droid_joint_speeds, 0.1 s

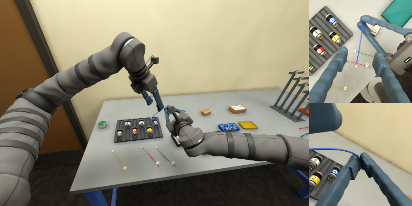R joints 86 21 -101 111 14 -69 79, 627 114 234, 84 52 -14, 49 -63 60, 0. L joints 92 45 -63 112 -134 118 -2, 543 161 309, 37 -20 -91, -47 -88 0, 50. Camera 106 26 599, 81 25 -53, 30 -96 0

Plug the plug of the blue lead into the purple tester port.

[0.00, 0.00, 0.00, 0.00, 0.00, 0.00, 0.00, 1.00, -0.03, -0.02, 0.04, 0.00, 0.15, -0.09, -0.25, 0.60]
